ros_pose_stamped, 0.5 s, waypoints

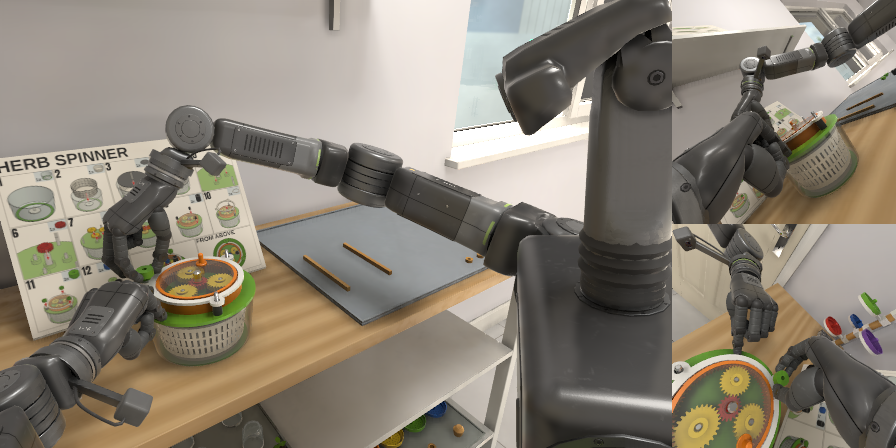R 645 -65 130, 0 -1 -100, 45 89 -1, 16, tips 15 32 123, 24 62 125, 6 63 124, -10 40 63, -21 40 57. L 579 -8 96, 15 -75 -64, -12 63 -77, 0, tips 21 -44 80, 17 -51 125, 6 -44 74, -10 -40 66, -22 -39 60. Base. Camera 182 385 467, 30 -86 -40, -94 -34 2
right_pose: {position: {x: 0.6450, y: -0.0652, z: 0.1303}, orientation: {x: -0.230, y: -0.973, z: 0.005, w: 0.000}}
right_gripper: {position: 0.0155}
right_thumb: {thumb_x: 0.0153, thumb_y: 0.0318, thumb_z: 0.1234}
right_index: {index_x: 0.0237, index_y: 0.0619, index_z: 0.1248}
right_middle: {middle_x: 0.0060, middle_y: 0.0628, middle_z: 0.1245}
right_ring: {ring_x: -0.0096, ring_y: 0.0399, ring_z: 0.0634}
right_little: {little_x: -0.0212, little_y: 0.0396, little_z: 0.0569}
left_pose: {position: {x: 0.5790, y: -0.0084, z: 0.0959}, orientation: {x: -0.084, y: 0.901, z: -0.423, w: 0.043}}
left_gripper: {position: 0.0000}
left_thumb: {thumb_x: 0.0208, thumb_y: -0.0440, thumb_z: 0.0803}
left_index: {index_x: 0.0167, index_y: -0.0508, index_z: 0.1253}
left_middle: {middle_x: 0.0063, middle_y: -0.0437, middle_z: 0.0743}
left_ring: {ring_x: -0.0101, ring_y: -0.0399, ring_z: 0.0664}
left_little: {little_x: -0.0224, little_y: -0.0390, little_z: 0.0596}
base: {forward: 0.0000, left: 0.0000, turn_left: 0.000}

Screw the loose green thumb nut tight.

right_pose: {position: {x: 0.6446, y: -0.0649, z: 0.1301}, orientation: {x: -0.663, y: -0.749, z: 0.002, w: 0.001}}
right_gripper: {position: 0.0005}
right_thumb: {thumb_x: 0.0182, thumb_y: 0.0588, thumb_z: 0.1124}
right_index: {index_x: 0.0217, index_y: 0.0469, index_z: 0.1198}
right_middle: {middle_x: 0.0057, middle_y: 0.0492, middle_z: 0.1181}
right_ring: {ring_x: -0.0095, ring_y: 0.0400, ring_z: 0.0586}
right_little: {little_x: -0.0207, little_y: 0.0396, little_z: 0.0534}
left_pose: {position: {x: 0.5789, y: -0.0088, z: 0.0914}, orientation: {x: -0.085, y: 0.902, z: -0.421, w: 0.041}}
left_thumb: {thumb_x: 0.0207, thumb_y: -0.0441, thumb_z: 0.0803}
left_index: {index_x: 0.0167, index_y: -0.0501, index_z: 0.1244}
left_middle: {middle_x: 0.0062, middle_y: -0.0435, middle_z: 0.0744}
left_ring: {ring_x: -0.0099, ring_y: -0.0406, ring_z: 0.0668}
left_little: {little_x: -0.0223, little_y: -0.0390, little_z: 0.0595}
base: {forward: 0.0001, left: 0.0000, turn_left: 0.000}
